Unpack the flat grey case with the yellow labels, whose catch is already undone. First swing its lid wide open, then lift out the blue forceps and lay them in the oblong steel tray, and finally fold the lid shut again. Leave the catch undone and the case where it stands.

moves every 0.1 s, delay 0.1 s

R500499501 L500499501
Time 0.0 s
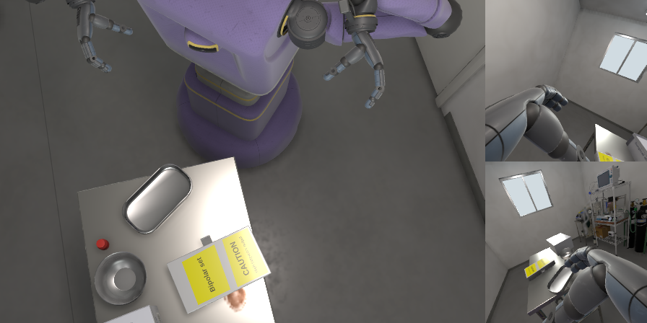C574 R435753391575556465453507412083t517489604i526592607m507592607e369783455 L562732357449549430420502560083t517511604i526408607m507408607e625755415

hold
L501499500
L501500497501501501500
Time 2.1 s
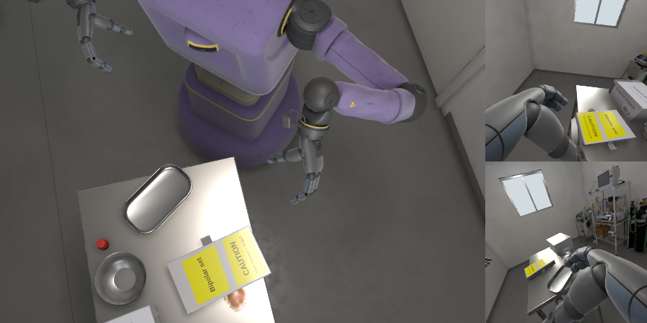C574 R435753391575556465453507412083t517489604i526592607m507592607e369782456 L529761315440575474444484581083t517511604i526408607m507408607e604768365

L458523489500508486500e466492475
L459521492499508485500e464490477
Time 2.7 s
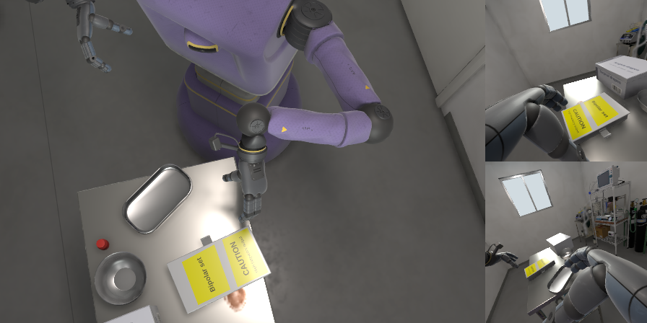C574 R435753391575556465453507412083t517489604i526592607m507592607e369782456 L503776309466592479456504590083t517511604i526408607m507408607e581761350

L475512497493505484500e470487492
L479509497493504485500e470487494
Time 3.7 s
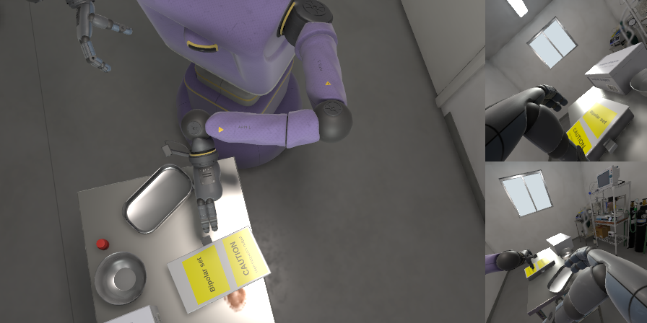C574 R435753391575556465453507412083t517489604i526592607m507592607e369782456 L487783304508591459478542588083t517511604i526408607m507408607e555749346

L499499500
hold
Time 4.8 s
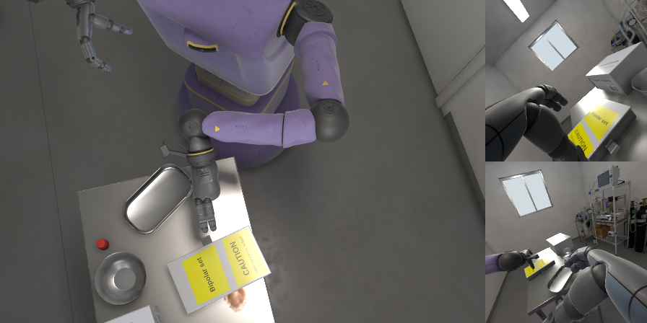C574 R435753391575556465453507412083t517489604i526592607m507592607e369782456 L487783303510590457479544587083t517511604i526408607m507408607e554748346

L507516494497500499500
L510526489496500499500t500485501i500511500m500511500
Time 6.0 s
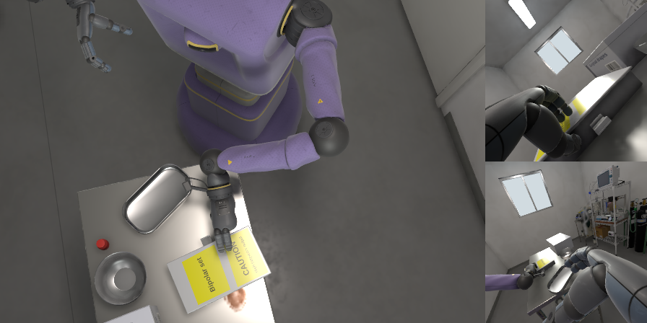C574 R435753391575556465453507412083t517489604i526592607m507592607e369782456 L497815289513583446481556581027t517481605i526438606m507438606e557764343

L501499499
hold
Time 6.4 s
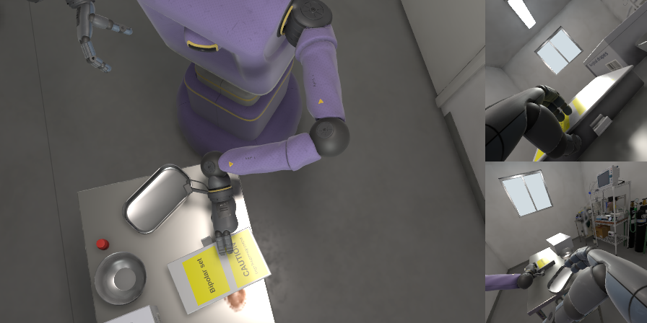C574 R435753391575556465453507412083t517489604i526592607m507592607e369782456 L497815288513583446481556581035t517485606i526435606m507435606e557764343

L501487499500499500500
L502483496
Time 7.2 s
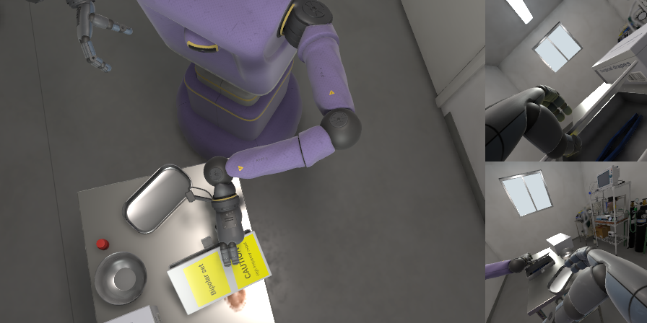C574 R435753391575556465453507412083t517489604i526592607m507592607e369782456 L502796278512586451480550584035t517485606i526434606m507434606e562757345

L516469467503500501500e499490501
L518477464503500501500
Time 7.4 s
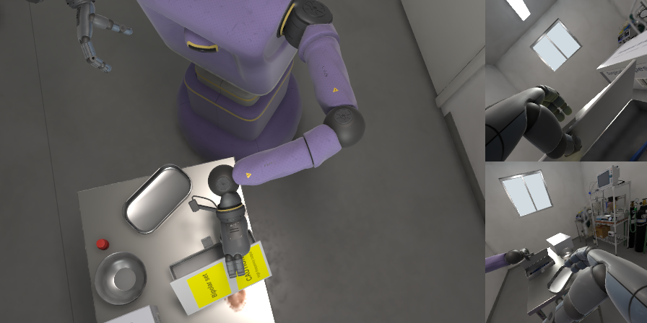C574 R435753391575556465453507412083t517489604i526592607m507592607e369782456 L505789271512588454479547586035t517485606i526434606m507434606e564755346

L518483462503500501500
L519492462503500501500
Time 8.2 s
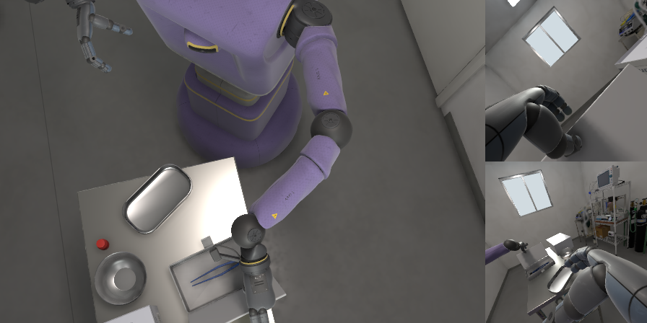C574 R435753391575556465453507412083t517489604i526592607m507592607e369782456 L517785247510591461479541589035t517485606i526434606m507434606e557757344

hold
L496494510500499501500
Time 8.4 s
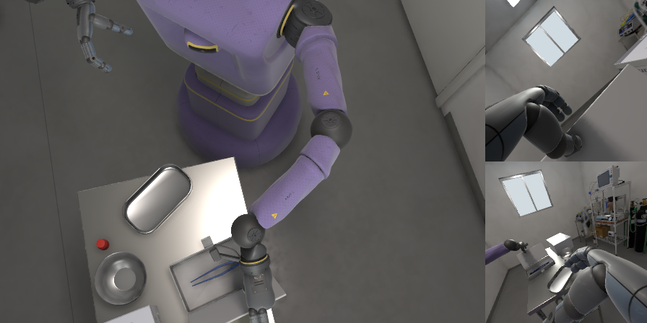C574 R435753391575556465453507412083t517489604i526592607m507592607e369782456 L517785247510591460479541589035t517485606i526434606m507434606e557757344

L490490520501499501500e502490503
L483491530502499501500
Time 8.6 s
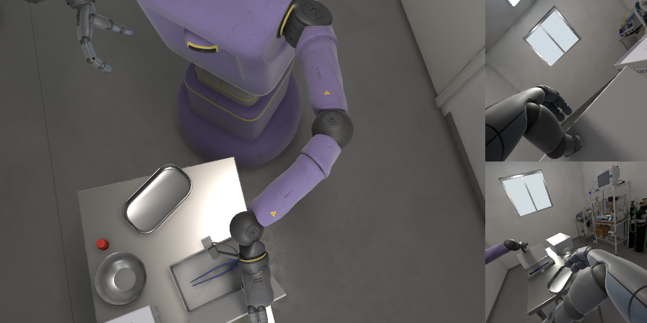C574 R435753391575556465453507412083t517489604i526592607m507592607e369782456 L515784249510592461478540589035t517485606i526434606m507434606e558756344

L478499536503498501500
L476515534504497501500
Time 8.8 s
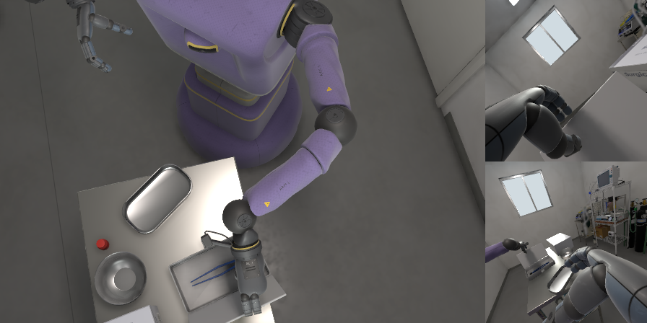C574 R435753391575556465453507412083t517489604i526592607m507592607e369782456 L511783256509592463477539589035t517485606i526434606m507434606e559753345

L476528530504496501500
L476533527505495501500
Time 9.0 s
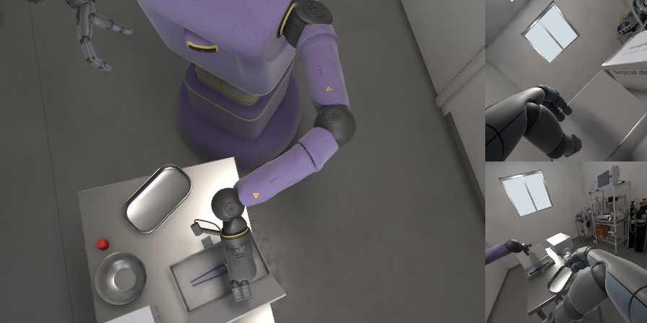C574 R435753391575556465453507412083t517489604i526592607m507592607e369782456 L506787263510593466474536590035t517485606i526434606m507434606e558753345

L478531525505495502500e481507497
L484524520503496501500
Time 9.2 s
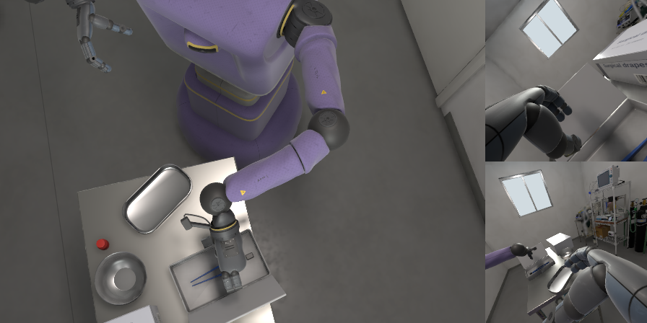C574 R435753391575556465453507412083t517489604i526592607m507592607e369782456 L500795269510595469470532590035t517485606i526434606m507434606e555755344

L490515514502498501500
L495507508
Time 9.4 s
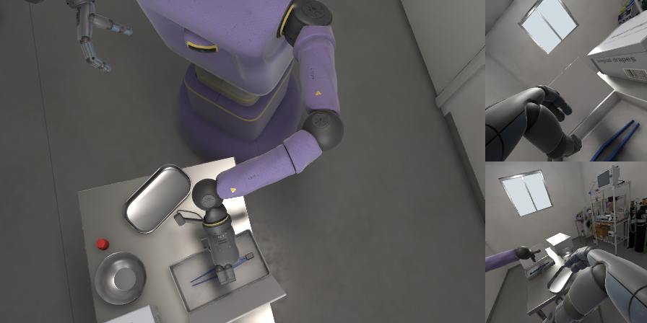C574 R435753391575556465453507412083t517489604i526592607m507592607e369782456 L497800272510595471468531590035t517485606i526434606m507434606e552756344

L499501503
hold
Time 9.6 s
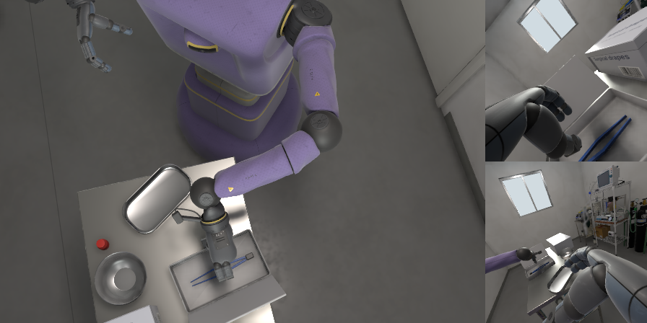C574 R435753391575556465453507412083t517489604i526592607m507592607e369782456 L496801274510596472467529590035t517485606i526434606m507434606e552757344

hold
L503503501503498501500
L506509502507497502500
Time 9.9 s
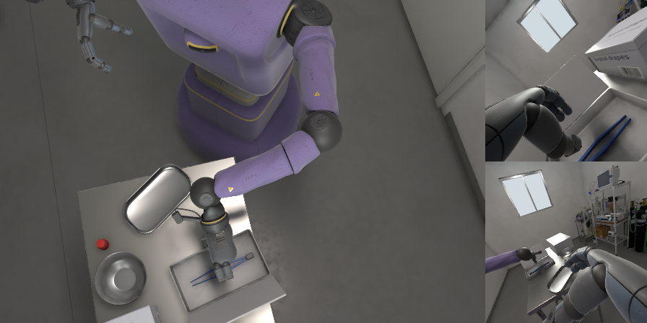C574 R435753391575556465453507412083t517489604i526592607m507592607e369782456 L496801274509596472467529590035t517485606i526434606m507434606e552757344

L508514503511496504500
L511518503513495505500
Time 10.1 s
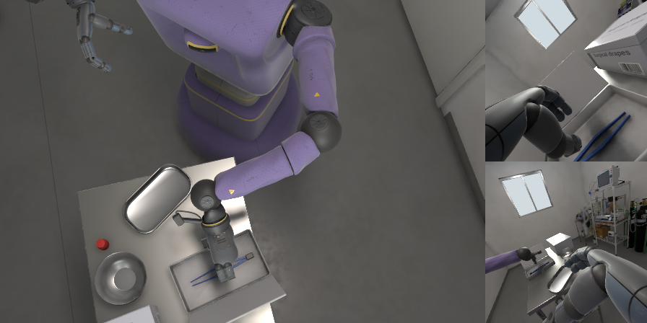C574 R435753391575556465453507412083t517489604i526592607m507592607e369782456 L497804274509597477465524590035t517485606i526434606m507434606e552758343

L511524503513495505500
L510528503512496505500
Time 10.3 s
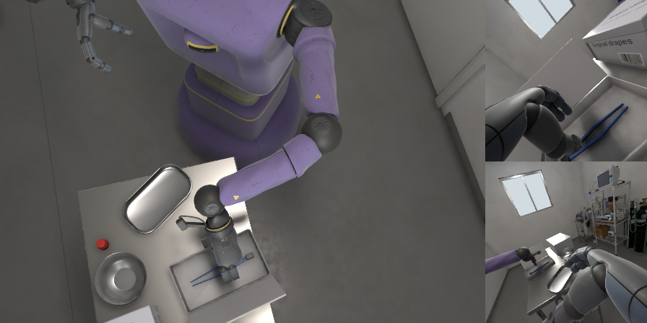C574 R435753391575556465453507412083t517489604i526592607m507592607e369782456 L499808275505599487461514591035t517485606i526434606m507434606e552760343

L506526502507497503500
L503520501
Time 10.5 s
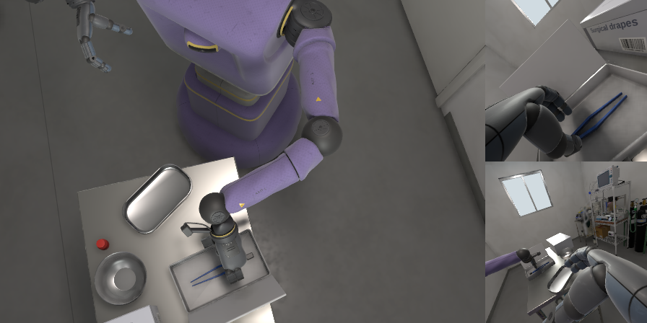C574 R435753391575556465453507412083t517489604i526592607m507592607e369782456 L501814275502600497458503590035t517485606i526434606m507434606e553763343

L500513502500500500500e495505499
L501508502e495503499
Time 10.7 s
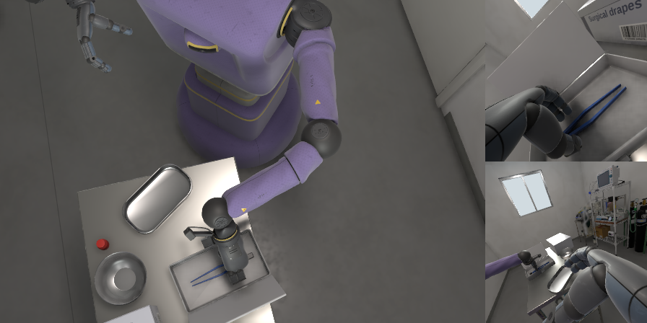C574 R435753391575556465453507412083t517489604i526592607m507592607e369782456 L501819275501600499456501590035t517485606i526434606m507434606e553766342

Le497502500
hold
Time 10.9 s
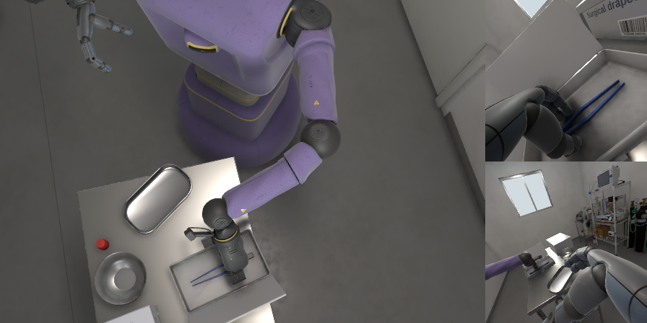C574 R435753391575556465453507412083t517489604i526592607m507592607e369782456 L501822275501600499456501590035t517485606i526434606m507434606e552766342

hold
L500499501
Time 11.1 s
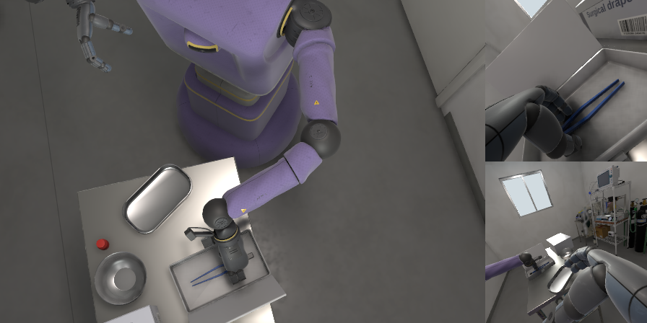C574 R435753391575556465453507412083t517489604i526592607m507592607e369782456 L502822275501600499456501590035t517485606i526434606m507434606e552766342

Lt500494500i500505500m500505500
hold
L501500501
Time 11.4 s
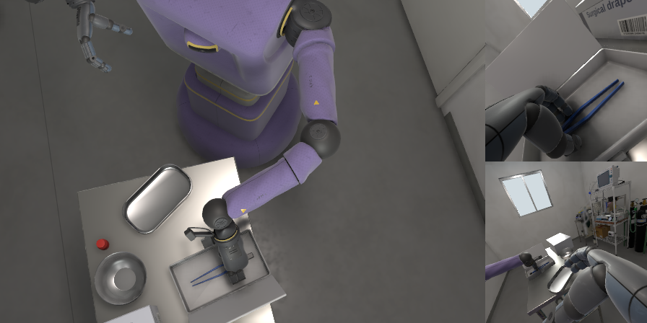C574 R435753391575556465453507412083t517489604i526592607m507592607e369782456 L501822275501600499456501590031t517484606i526437606m507437606e552766342

Lt500495500i500504500m500504500
Li500504500m500504500
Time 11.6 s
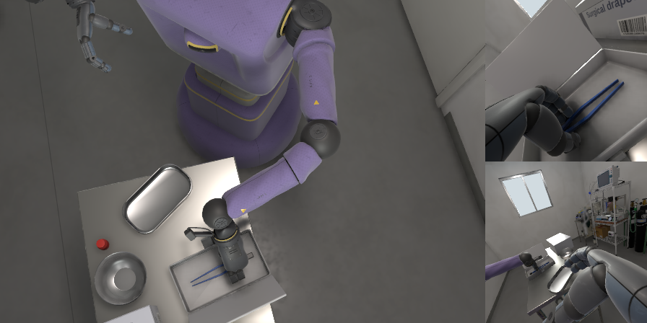C574 R435753391575556465453507412083t517489604i526592607m507592607e369782456 L501822275501600499457501590026t517481606i526439606m507439606e552766342

L501500501500500500500t500495500i500504500m500504500
Lt500495500i500504500m500504500
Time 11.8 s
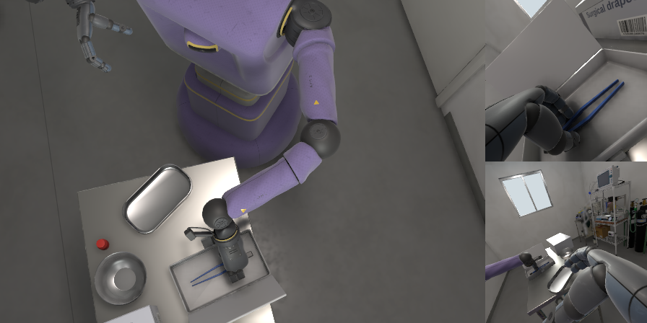C574 R435753391575556465453507412083t517489604i526592607m507592607e369782456 L501822275501600499457501590022t517479606i526442606m507442606e552766342

Lt500495500i500504500m500504500
L501500501500500500500t500494499i500504500m500504500
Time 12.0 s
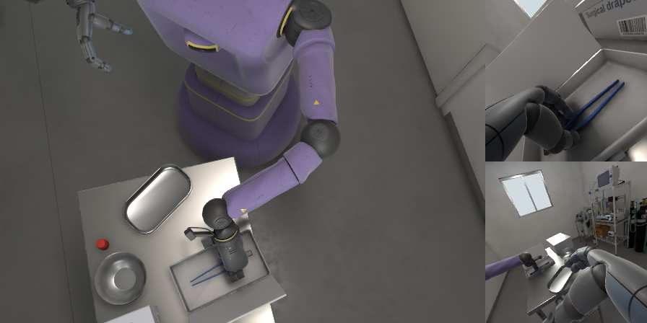C574 R435753391575556465453507412083t517489604i526592607m507592607e369782456 L501822275501600499457501590018t517478606i526444606m507444606e552766342

Lt500500499i500499500m500505500
Lm500505500
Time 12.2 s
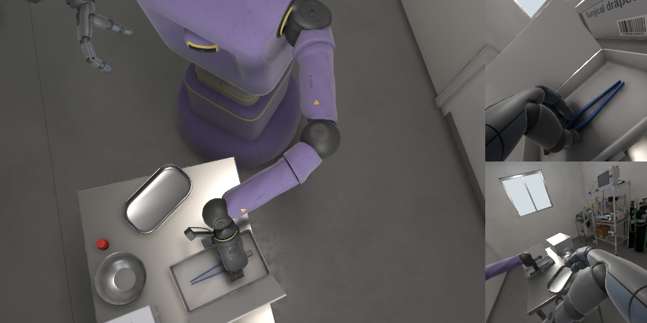C574 R435753391575556465453507412083t517489604i526592607m507592607e369782456 L501822275501600499457501590016t517477606i526445607m507445607e552766342

Lm500505500
hold
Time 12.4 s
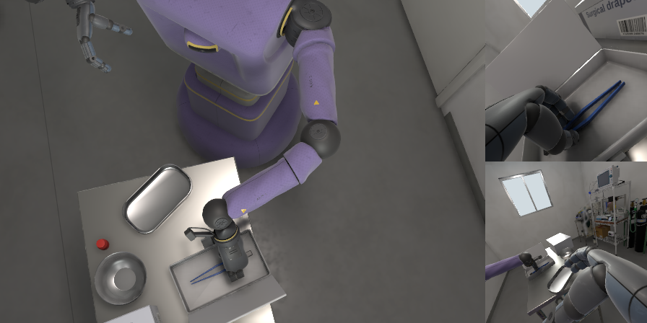C574 R435753391575556465453507412083t517489604i526592607m507592607e369782456 L501822275501600499457501590017t517478605i526445607m507445607e552766342

hold
Lm500505500
Lt500496500i500503499m500502500
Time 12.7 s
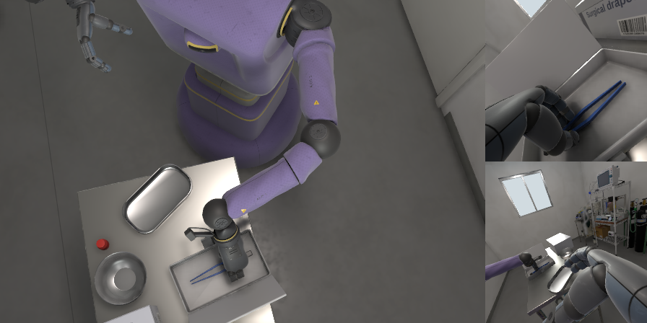C574 R435753391575556465453507412083t517489604i526592607m507592607e369782456 L501822275501600499457501590017t517478605i526446607m507446607e552766342

Lt501487497i500509496m500505498
Lt502478493i500515493m500508496
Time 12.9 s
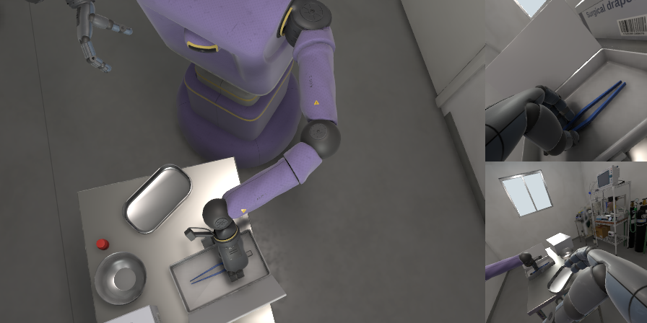C574 R435753391575556465453507412083t517489604i526592607m507592607e369782456 L501822275501600499457501590016t517478605i526446607m507446607e552766342

Lt503476491i500515492m500508496
Li500515493m500508497
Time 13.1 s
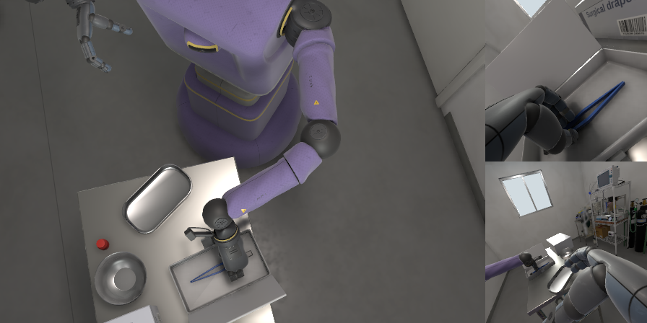C574 R435753391575556465453507412083t517489604i526592607m507592607e369782456 L501822275501600499457501590011t517475605i526448605m507448605e552766342

Lt502485495i500509496m500504499
Lt502488496i500508497
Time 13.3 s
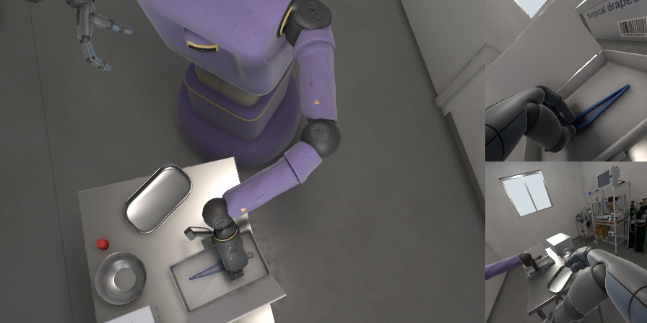C574 R435753391575556465453507412083t517489604i526592607m507592607e369782456 L501821275500600499457501590001t517469603i526452604m507452604e552766342

Lt502487495i500509496
hold
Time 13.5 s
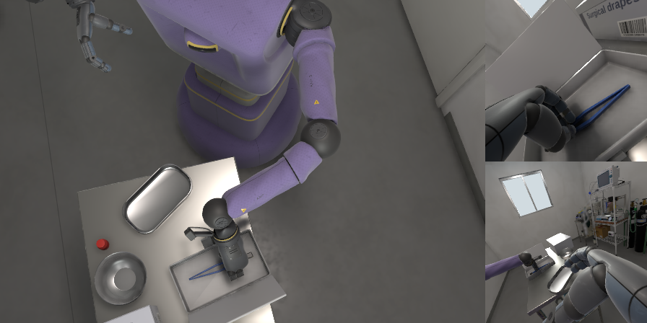C574 R435753391575556465453507412083t517489604i526592607m507592607e369782456 L501821275501600499457501590001t517469603i526452604m507452604e552766342

Lt502486494i500510495m500503499
L501501501
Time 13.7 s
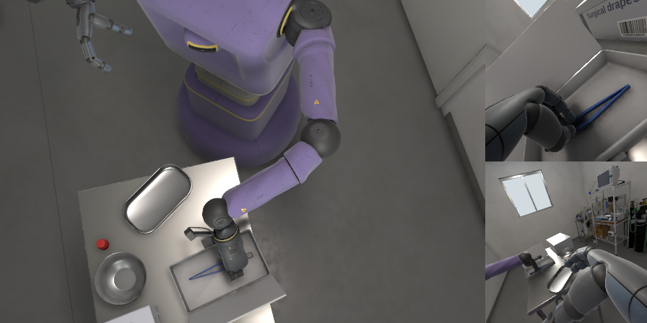C574 R435753391575556465453507412083t517489604i526592607m507592607e369782456 L501821275501600499457501590001t517469603i526452604m507452604e552766342

L501495501t502484494i500511495m500504499
L500486501
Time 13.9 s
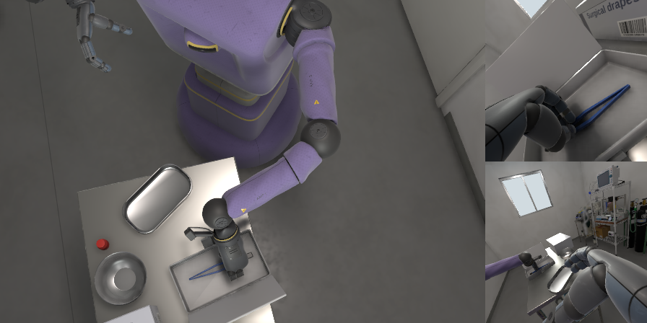C574 R435753391575556465453507412083t517489604i526592607m507592607e369782456 L501821275501600499457501590001t517468603i526452604m507452604e552766342

L500473501497500499500
L498465503494500498500
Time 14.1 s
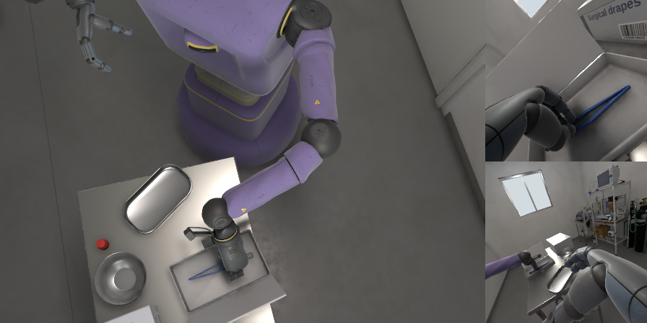C574 R435753391575556465453507412083t517489604i526592607m507592607e369782456 L501818275501600499457501590000t517468604i526452605m507452605e553765342

L490463512492498496500e491483502
L481465521490495494500e481480503
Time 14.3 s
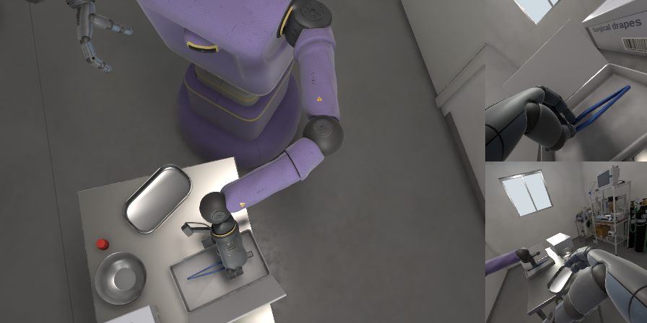C574 R435753391575556465453507412083t517489604i526592607m507592607e369782456 L501810276503600494456507590000t517468604i526452605m507452605e553762343

L473476530488492493500
L468488537489490493500
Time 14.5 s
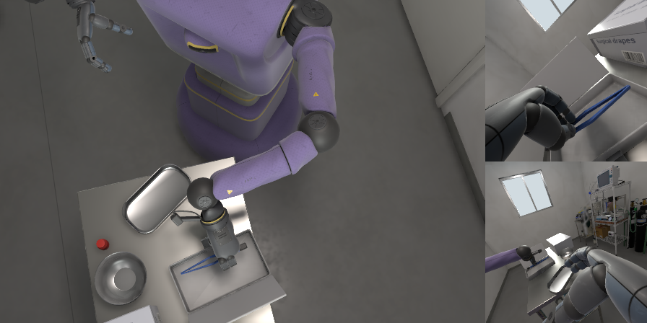C574 R435753391575556465453507412083t517489604i526592607m507592607e369782456 L496803281509599486453517586000t517468604i526452605m507452605e550757344

L465495539490490494500
L464497539491490495500e452499508
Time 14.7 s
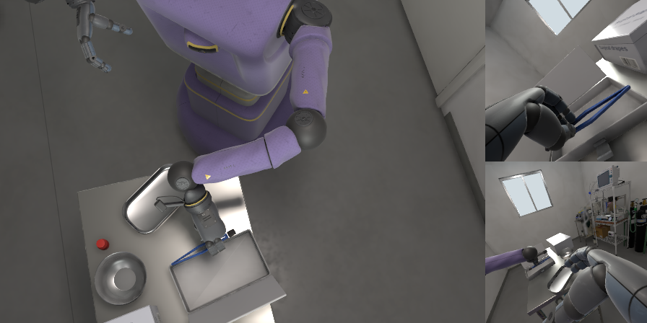C574 R435753391575556465453507412083t517489604i526592607m507592607e369782456 L488801289515597479447526581000t517468604i526452605m507452605e543756344

L465499539495490496500e449492514
L467502538498489499500e450490518
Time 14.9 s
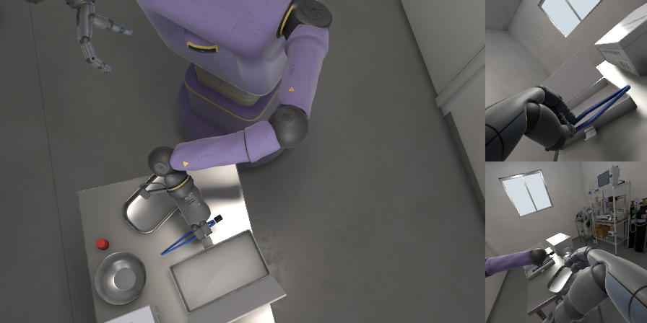C574 R435753391575556465453507412083t517489604i526592607m507592607e369782456 L480801298520594474442533575000t517468604i526452605m507452605e533755346

L468506536501489502500e456500517
L468509535504490505500
